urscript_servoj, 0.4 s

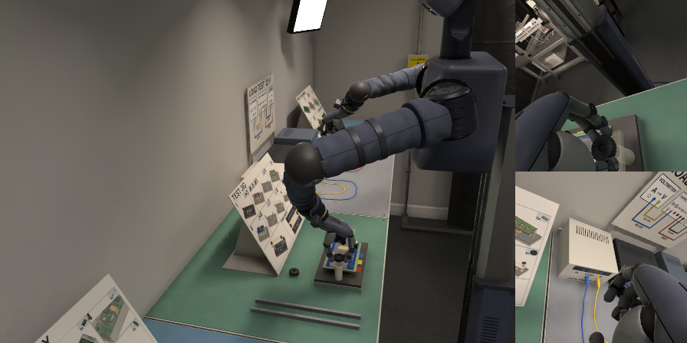R joints 16 83 -28 138 39 -82 83, 411 -360 311, 0 0 -100, 88 -48 0, 24, tips 16 20 106, 16 74 107, 6 43 74, -10 40 66, -21 39 59. L joints 76 29 -123 98 114 -55 -106, 315 107 103, 0 0 -100, 93 37 0, 24, tips 16 -27 124, 24 -64 125, 6 -66 125, -10 -44 56, -22 -41 51. Torso joints 930. Base. Camera 170 1248 822, 30 -88 -36, -95 -30 -5
servoj([0.2746, 1.4418, -0.4865, 2.4076, 0.6880, -1.4225, 1.4529]) # right
rq_move(192) # right
set_thumb([0.016, 0.020, 0.106]) # right
set_index([0.016, 0.074, 0.107]) # right
set_middle([0.006, 0.043, 0.074]) # right
set_ring([-0.010, 0.040, 0.066]) # right
set_little([-0.021, 0.039, 0.059]) # right
servoj([1.3221, 0.5105, -2.1447, 1.7117, 1.9886, -0.9631, -1.8505]) # left
rq_move(192) # left
set_thumb([0.016, -0.027, 0.124]) # left
set_index([0.024, -0.064, 0.125]) # left
set_middle([0.006, -0.066, 0.125]) # left
set_ring([-0.010, -0.044, 0.056]) # left
set_little([-0.022, -0.041, 0.051]) # left
set_torso([0.930])
set_base([0.000, 0.000, 0.0000])

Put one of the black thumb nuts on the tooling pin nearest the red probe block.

servoj([0.2745, 1.4432, -0.4860, 2.4099, 0.6885, -1.4227, 1.4546]) # right
rq_move(191) # right
set_little([-0.021, 0.040, 0.059]) # right
servoj([1.3527, 0.2388, -2.2005, 1.6497, 1.8119, -1.3211, -2.3315]) # left
rq_move(232) # left
set_thumb([0.017, -0.042, 0.120]) # left
set_index([0.023, -0.056, 0.123]) # left
set_middle([0.006, -0.059, 0.122]) # left
set_little([-0.021, -0.041, 0.051]) # left
set_base([0.000, 0.000, 0.0001])
